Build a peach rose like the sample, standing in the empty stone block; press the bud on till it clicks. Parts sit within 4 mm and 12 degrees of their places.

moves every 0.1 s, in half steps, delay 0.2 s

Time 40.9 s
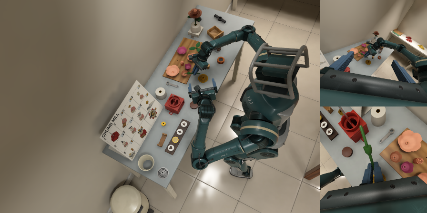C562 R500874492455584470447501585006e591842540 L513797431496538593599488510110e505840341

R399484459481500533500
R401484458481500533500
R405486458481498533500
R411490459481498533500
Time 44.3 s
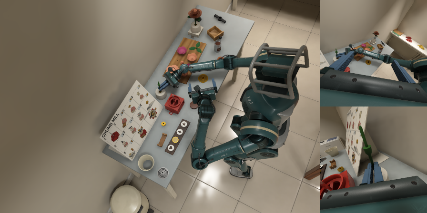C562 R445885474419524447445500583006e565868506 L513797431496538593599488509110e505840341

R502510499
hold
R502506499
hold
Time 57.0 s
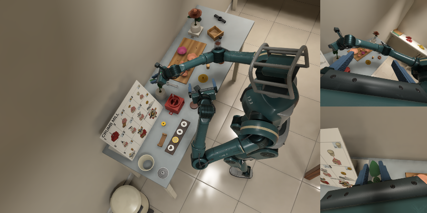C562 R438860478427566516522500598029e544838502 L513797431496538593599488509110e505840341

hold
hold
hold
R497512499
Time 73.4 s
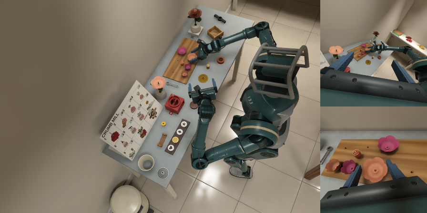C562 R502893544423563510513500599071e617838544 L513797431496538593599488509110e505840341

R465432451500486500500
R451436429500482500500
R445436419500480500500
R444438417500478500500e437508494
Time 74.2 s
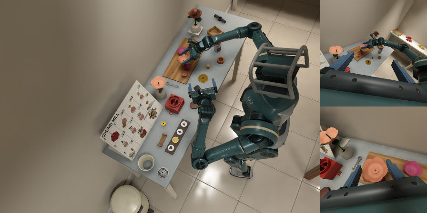C562 R485866519423563491489500599071e597839543 L513797431496538593599488510110e505840341

R442448414500476500500
R442454411500474500500
R443472413500474500500
R449490421498476501500
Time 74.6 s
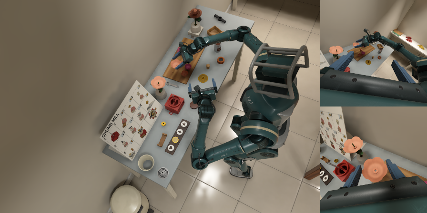C562 R472855500426563477471500596071e579838537 L513797431496538593599488510110e505840341

R460500440498480501500
R476502461500486500500
R488502481
hold
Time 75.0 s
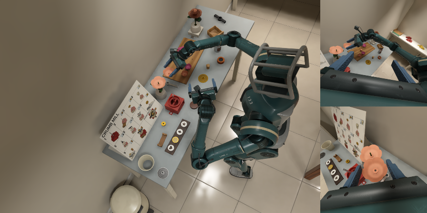C562 R463852486430563466456500590071e569839531 L513797431496538593599488510110e505840341

hold
hold
hold
hold
hold
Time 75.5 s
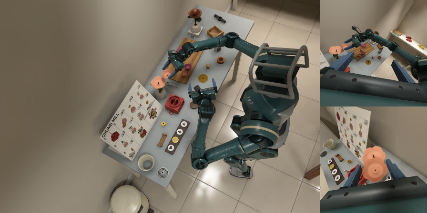C562 R461852484431563464454500589071e567839529 L513797431496538593599488509110e505840341

R491500496
R479500489
R464500480
R454500475
R448500473
R451500474
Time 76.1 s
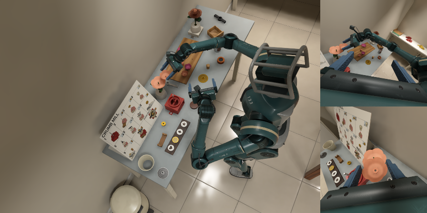C562 R456853481431563464454500589071e560838524 L513797431496538593599488510110e505840341

R464502480
R475506487
R488508496
R496510498
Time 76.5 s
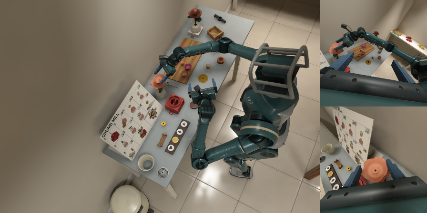C562 R447853476431563464454500589071e554837517 L513797431496538593599488510110e505840341

R500514500
R500514500
R500510500
hold
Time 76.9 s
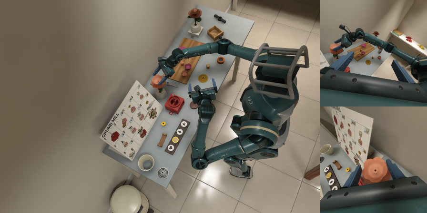C562 R446855475431563464454500589071e554838517 L513797431496538593599488509110e505840341

hold
hold
R500508500
R500516500
R500522500
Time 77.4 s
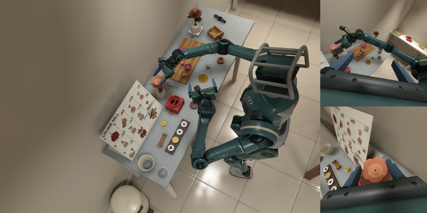C562 R446856475431563464454500589071e554838517 L513797431496538593599488509110e505840341

R500520500
R497514499
hold
R500502500
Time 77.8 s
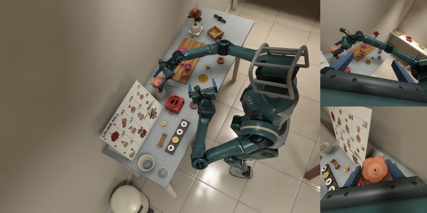C562 R446861475431563464454500589071e554840516 L513797431496538593599488509110e505840341

R502500499500500500510
hold
R500500500
hold
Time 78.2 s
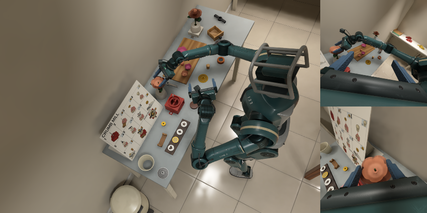C562 R446861475431563464454500589079e554840516 L513797431496538593599488509110e505840341

hold
hold
R504484502
R510468505500500500487
R529466520
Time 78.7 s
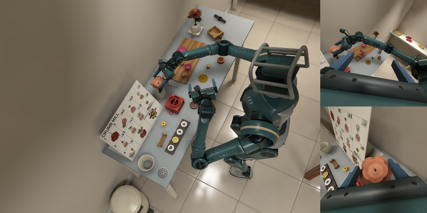C562 R446861475431563464454500589081e554840517 L513797431496538593599488509110e505840341

R548476539
R567498555
R577518563
R581532565
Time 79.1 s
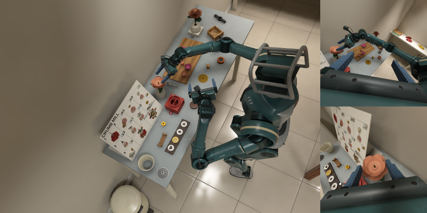C562 R453855481431563465454500589068e562839525 L513797431496538593599488509110e505840341

R581536565
R577544563
R572556559
R566568553
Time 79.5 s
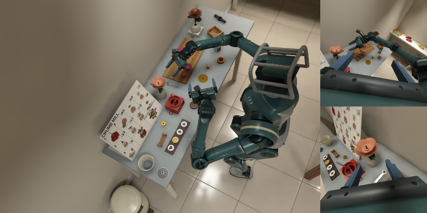C562 R471861495431563465454500589068e582843537 L513797431496538593599488509110e505840341

R558576548
R549580540
R540574534
R529556524
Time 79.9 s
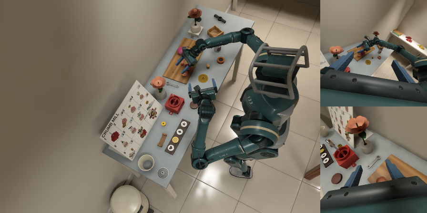C562 R484876506431563464454500589068e597845541 L513797431496538593599488509110e505840341

R519536516
R509516506
R504506502
hold
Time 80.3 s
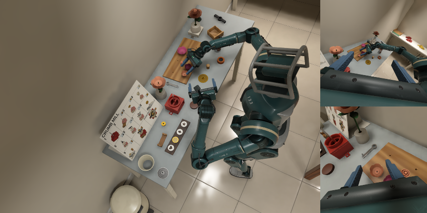C562 R490887511431563464454500589068e602846541 L513797431496538593599488509110e505840341

hold
hold
R497502499500494500493
R496508498500488500500
R493514497502482499500
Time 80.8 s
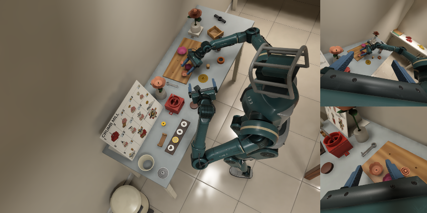C562 R490887511431563464454500589067e602846541 L513797431496538593599488509110e505840341

R492518495502476499500
R492518495500474500500
R494520494500474500500
R498524497501482502500
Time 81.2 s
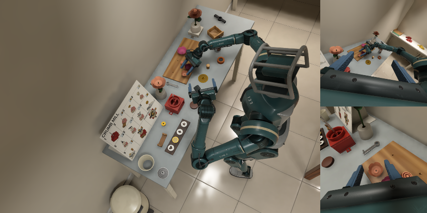C562 R489890510438564454441500581061e599849539 L513797431496538593599488510110e505840341

R499526498
R500518500500498500500
R500506500
hold
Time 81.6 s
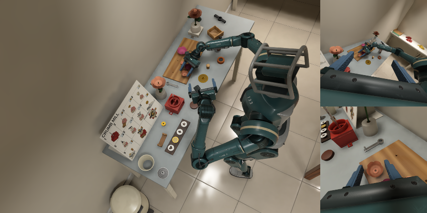C562 R488895510442563448433499574061e594853537 L513797431496538593599488509110e505840341

R500500500500500500484
hold
hold
hold
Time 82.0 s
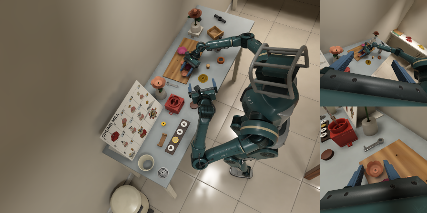C562 R488895510443563448432500574049e594853537 L513797431496538593599488509110e505840341

hold
R500500500500500500495
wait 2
R500486500
R499470498
R496450498500502500500
R493438493e496470512
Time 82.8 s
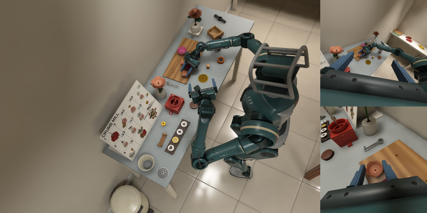C562 R488893510442563448433500574048e594851537 L513797431496538593599488509110e505840341

R483426484500504500500
R472420475500508500500
R464416466500510500500
R461416461500510500500
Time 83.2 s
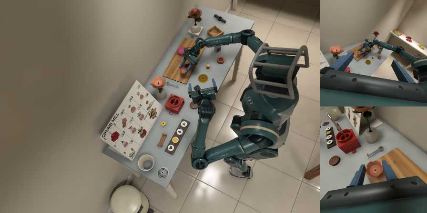C562 R485879507441563449434500576048e592845539 L513797431496538593599488509110e505840341

R456420456498510501500
R451426455498512501500
R445436449500514500500
R442448444500516500500
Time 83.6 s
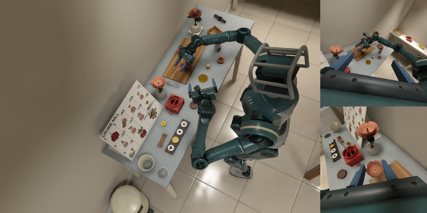C562 R477862499438563454440500580048e582840537 L513797431496538593599488510110e505840341

R442464444500516500500
R447476448500514500500
R460486462500512500500
R475492475
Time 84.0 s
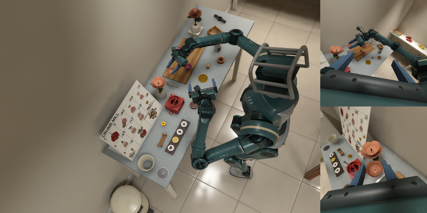C562 R464852487433563461450500586048e568837531 L513797431496538593599488510110e505840341

R489496490
R496500498500502500500
hold
hold
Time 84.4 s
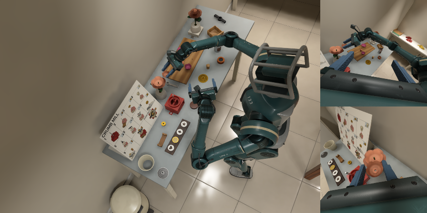C562 R460851483431563464454500589048e565836528 L513797431496538593599488509110e505840341

hold
hold
hold
R490500495
R478500488
